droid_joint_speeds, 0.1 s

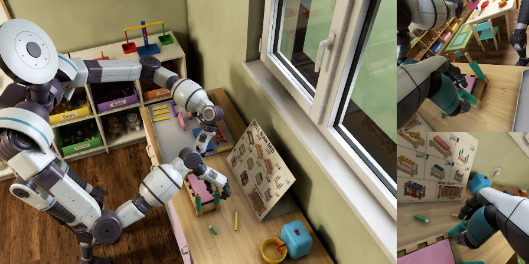R joints 58 19 -40 94 7 -90 56, 798 -98 135, -1 0 -100, 94 -33 0, 35, tips 21 30 153, 34 86 155, 9 86 155. L joints 87 37 -79 79 109 -72 -78, 709 108 133, -1 0 -100, 37 93 0, 35, tips 21 -30 154, 34 -85 155, 9 -85 154. Torso joints 496. Base. Camera 843 -1106 1564, -8 70 -71, 100 6 -5

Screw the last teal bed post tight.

[0.07, 0.34, -0.04, -0.05, 1.08, 0.83, -1.46, 0.70, 0.000, 0.000, 0.000, 0.000, 0.000, 0.000, 0.000, 0.000, 0.000, -0.08, 0.34, -0.08, 0.57, -0.63, 0.99, 1.76, 0.71, 0.000, 0.000, 0.000, 0.000, 0.000, 0.000, 0.000, 0.000, 0.000, -0.001, 0.000, 0.000, 0.00]
